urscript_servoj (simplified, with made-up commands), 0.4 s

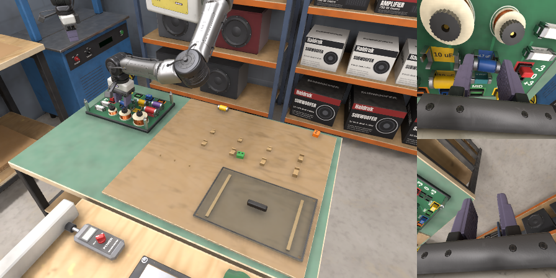R joints 75 79 -87 131 -100 83 -106, 360 -360 228, 0 0 -100, -38 -93 -1, 32. L joints 58 20 -92 101 58 -77 96, 417 -3 56, 3 -12 -99, 21 -97 12, 37. Torso joints 510. Base. Camera 1029 918 744, -60 -46 -66, -60 80 0
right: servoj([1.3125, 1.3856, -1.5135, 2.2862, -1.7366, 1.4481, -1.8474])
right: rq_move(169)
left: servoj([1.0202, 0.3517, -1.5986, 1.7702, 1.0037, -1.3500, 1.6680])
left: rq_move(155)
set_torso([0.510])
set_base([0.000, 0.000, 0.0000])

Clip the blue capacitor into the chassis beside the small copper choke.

left: servoj([1.0338, 0.3120, -1.6168, 1.7289, 1.0277, -1.4159, 1.6724])
left: rq_move(253)
set_base([0.000, 0.000, 0.0001])
